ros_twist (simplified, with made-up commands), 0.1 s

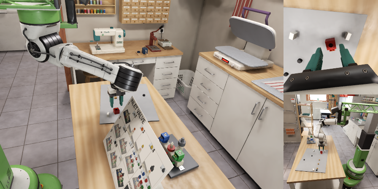R 645 102 75, 0 0 -100, -99 -13 0, 48. Base. Camera 466 -865 769, 28 80 -53, 95 -29 7

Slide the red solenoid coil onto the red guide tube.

twist: {linear: {x: -0.003, y: -0.002, z: -0.067}, angular: {x: 0.00, y: 0.00, z: 0.00}}
gripper: {position: 0.048}
cmd_vel: {linear: {x: 0.000, y: 0.000}, angular: {z: 0.00}}
